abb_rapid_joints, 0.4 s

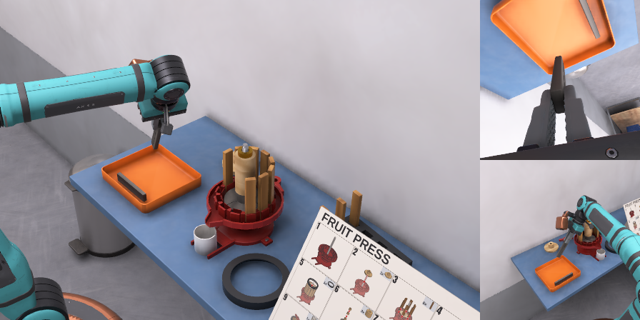R joints -1 -19 111 31 89 -91, 452 121 236, -2 52 -86, -100 -3 0, 11. Camera 114 -1301 1165, 30 75 -59, 93 -37 0
MoveAbsJ [-0.8,-19.4,110.8,31.2,89.4,-91.5], vmax, fine, tool0;
g_MoveTo 11.0;

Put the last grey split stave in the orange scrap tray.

MoveAbsJ [-3.8,-18.5,121.9,42.5,90.7,-109.8], vmax, fine, tool0;
g_MoveTo 0.0;
